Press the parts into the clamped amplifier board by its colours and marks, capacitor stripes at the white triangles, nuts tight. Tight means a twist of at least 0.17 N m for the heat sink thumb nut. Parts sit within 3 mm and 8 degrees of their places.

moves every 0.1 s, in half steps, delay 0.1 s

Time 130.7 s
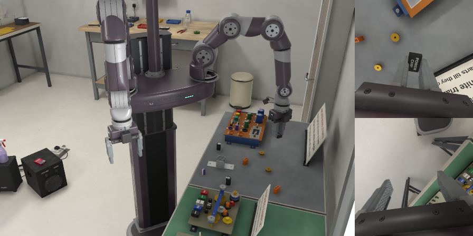C528 R453674504500600501591500540094e450550524 L613706596500600500594500534025e595581600

L458498589502556499500
L458502589502554499500
Re499500498 L458508589501554502500e484506572
L462522582501550502500
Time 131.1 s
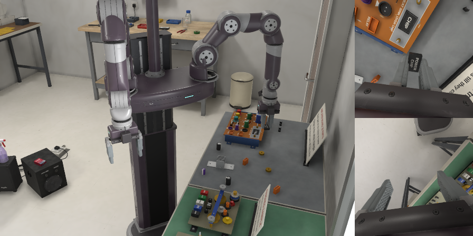C528 R453674504500600501591500540094e450550524 L604707616500600500600500493025e593580615

L469532570500542500500
L479540552500532500500
L489542535500522500500
L496532519
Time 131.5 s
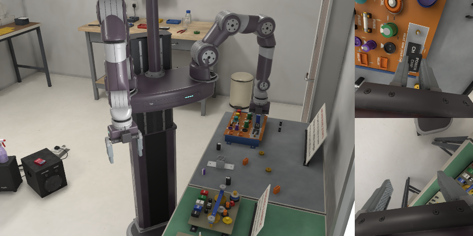C528 R453674504500600501591500540094e450550524 L599716627500600499595500468025e592589626

L497518507
L498506501502500499500
hold
hold
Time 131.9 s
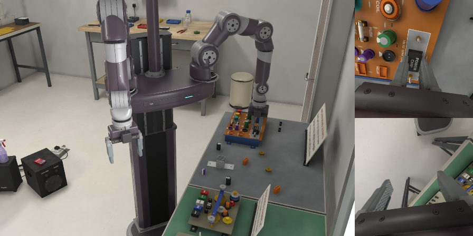C528 R453674504500600501591500540094e450550524 L599719628500600500594500467025e590591626

hold
L500506500
L500512500
L499510498
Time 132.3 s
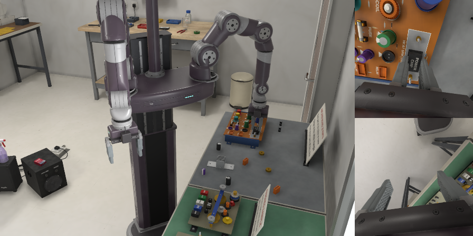C528 R453674504500600501591500540094e450550524 L599720628500600500594500467025e591593626

L499506498
L497506499
L498506501
L499508503
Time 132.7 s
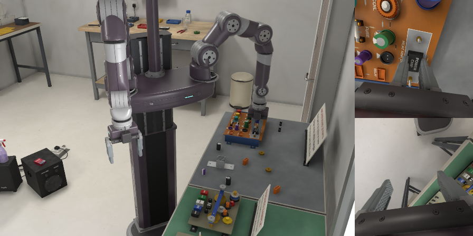C528 R453674504500600501591500540094e450550524 L599722628500600500594500467025e591595626

L498512501
L498516501
L498520501
hold
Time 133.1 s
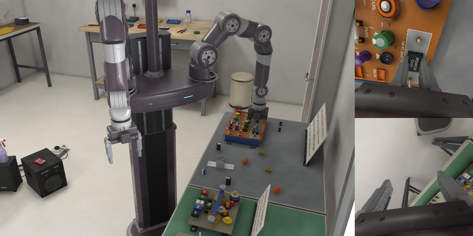C528 R452674504500600501591499540094e450550524 L599722628501600500594499467025e590595626

hold
L498512501
L498504501
hold
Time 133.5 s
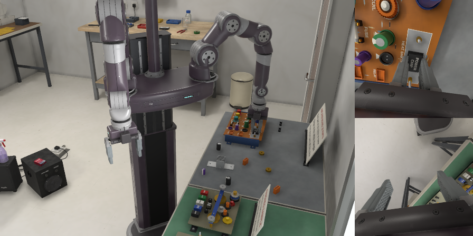C528 R453674504500600501591500540094e450550524 L599722628501600500594500467025e590595626

L498502501
hold
hold
L498498501500500500500
hold
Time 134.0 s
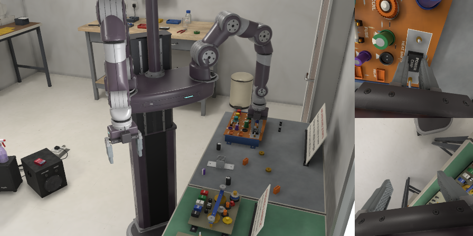C528 R453674504500600501591500540094e450550524 L599722628501600500594499467025e590595626

hold
hold
L498498501500500500513
hold
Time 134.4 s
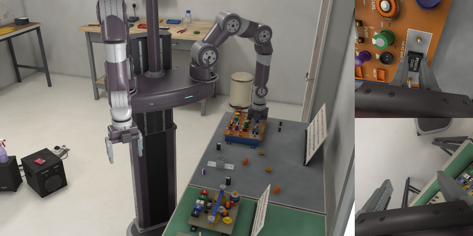C528 R453674504500600501591500540094e450550524 L599722628501600500594499467034e590595626

hold
hold
L500496500
L500488500
L497474499
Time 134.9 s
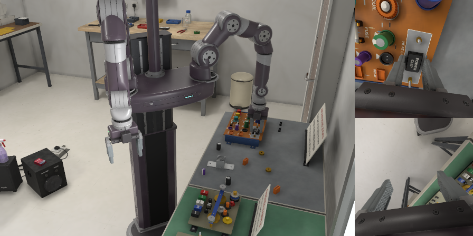C528 R453674504500600501591500540094e450550524 L599721628500600500594500467038e590594626

L496458498
L492452488
L482464469
L474482448
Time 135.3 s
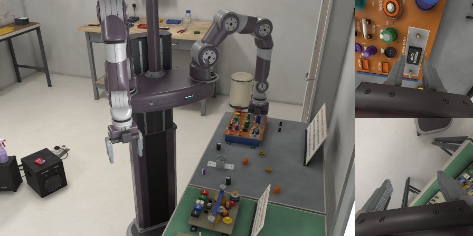C528 R453674504500600501591500540094e450550524 L599713626501600500594499467038e588585623

L463494424
L456498409
L452500403
L448500400
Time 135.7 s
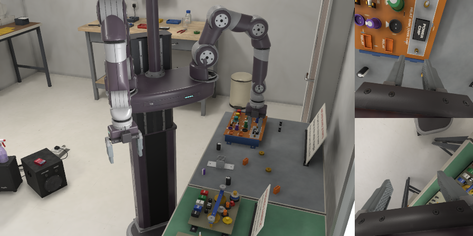C528 R453674504500600501591500540094e450550524 L591711609501600501594500467038e578585607

L448500400498502501500
L446502402e479498416
L445502404e478500414
L445500404e477498413
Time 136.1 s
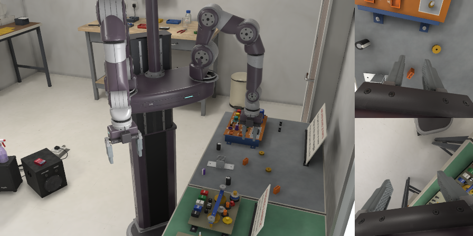C528 R453674504500600501591500540094e450550525 L579711587500600500594500466038e569584589

L447500403e465500413
L450500401500500500500e447502425
L452496400e438502437
L449498399e431506449
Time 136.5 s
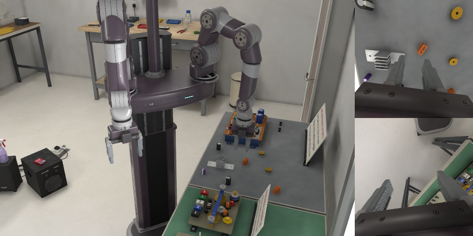C528 R453674504500600501591500540094e450550524 L568712566501600501594500467038e562584568

Re498502501 L449504399e426518467
L453514404
L453528416
L460536431
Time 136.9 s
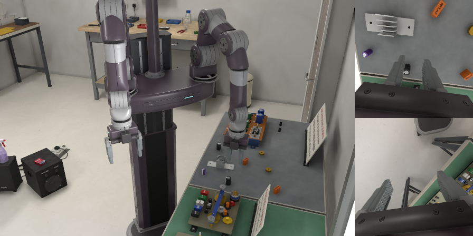C528 R453674504500600501591500540094e450550524 L556714545501600501594499467038e549590559

L474530452
L485518474
L493508490
hold
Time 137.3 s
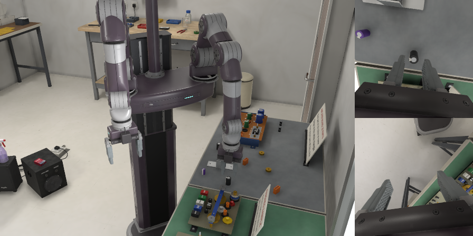C528 R453674504500600501591500540094e450550524 L551720536500600500594500467038e546595555

hold
hold
hold
hold
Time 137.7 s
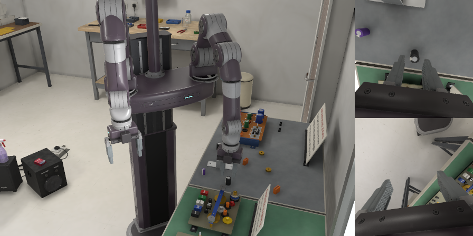C528 R453674504500600501591500540094e450550524 L551720536500600500594500467038e546595555

L501498502
hold
hold
L501508502
L502520503
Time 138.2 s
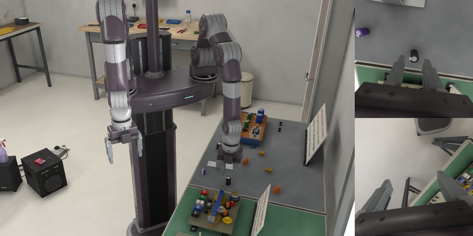C528 R453674504500600501591500540094e450550524 L551721536500600500594500467038e546596555

L502532503
L500540504
L501532502
L501518502
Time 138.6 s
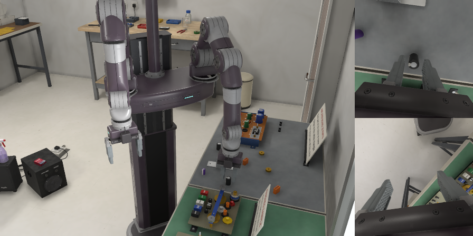C528 R453674504500600501591500540094e450550524 L551728537500600500594500467038e547603553

L499506503
hold
hold
hold
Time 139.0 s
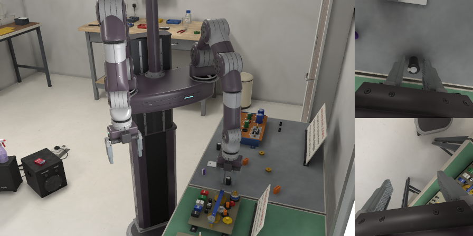C528 R453674504500600501591500540094e450550524 L551730537500600500594500467038e547604553

L500500500500500500462
hold
hold
hold
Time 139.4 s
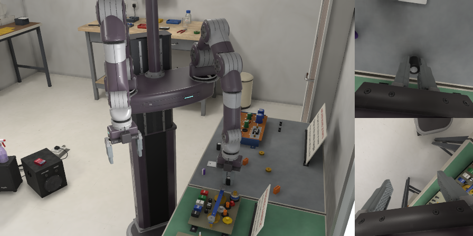C528 R453674504500600501591500540094e450550524 L552730537500600500594500467020e547604553

L499496503
L499488503
L503478505
L510460512
L519444526
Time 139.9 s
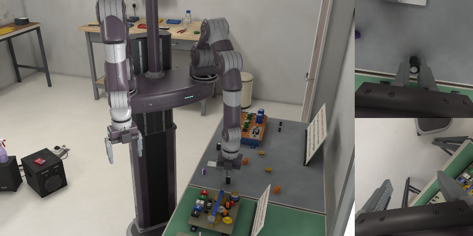C528 R453674504500600501591500540094e450550524 L552727537500600500594500466020e548599554

L531436544500502500500
L543438560
L553452575500504500500
L555470586502504499500
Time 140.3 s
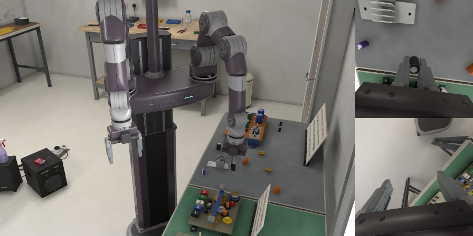C528 R453674504500600501591500540094e450550524 L560713547500600499594500465020e555586564

L553486590e540484562
Re499502503 L550496592502504499500e536496570
L545498595e536500570
L541498597502504499500e544496564
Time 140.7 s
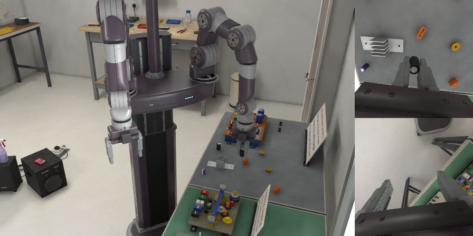C528 R453674504500600501591500540094e450550525 L572711566500600499593499462020e564584578

L538500599e543498567
Re499502503 L535500599501502502500
L531498599503504501500
L526496602
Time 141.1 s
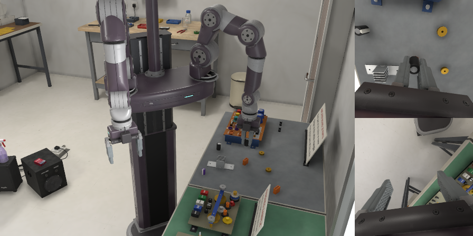C528 R453674504500600501591500540094e450550524 L579711587500600499592500460020e574584593

L521496606502504499500
L520496604
L517498603504504500500
L512500604
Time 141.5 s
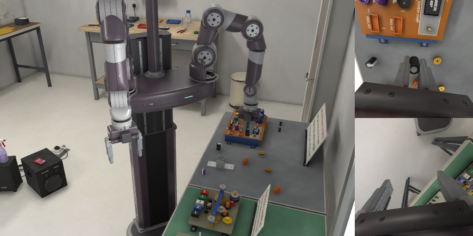C528 R453674504500600501591500540094e450550524 L584711609500600499591499458020e577584612

L508502597502502499500
L502506584503502501500
L502516563503502501500
L501524542
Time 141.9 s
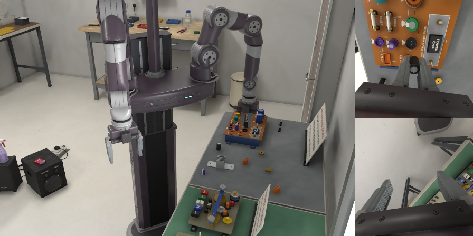C528 R453674504500600501591500540094e450550524 L586712628500600499590500456020e578586627

L501522521502502499500
L500516507
hold
hold
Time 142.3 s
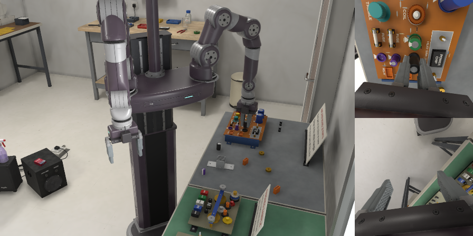C528 R453674504500600501591500540094e450550524 L586717632500600500589500455020e577590629

hold
hold
L499500498
L499502498
L499506498500502500500
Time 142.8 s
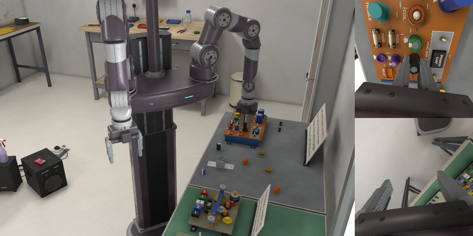C528 R453674504500600501591500540094e450550524 L586717632500600500589500455020e577590629

L498510497500504500500
L498512497
L497510499
L498508501
